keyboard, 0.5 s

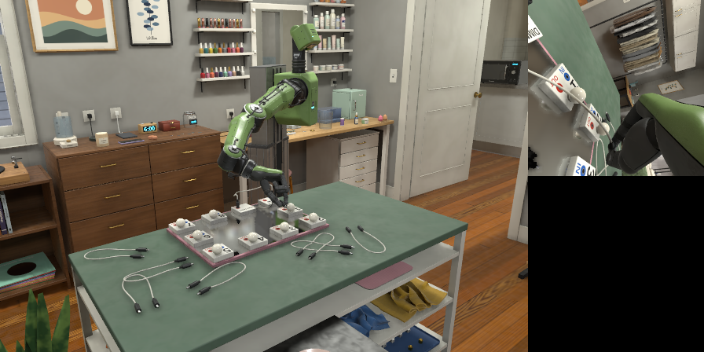R 50 477 1272, 39 78 -49, 90 -21 39, 1, tips 13 35 125, 16 57 126, 7 44 66, -10 42 59. Base. Camera 1415, -1 29 96, 100 2 0

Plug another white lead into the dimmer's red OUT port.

> a9 r22 w31 i19 e3 j5 x1
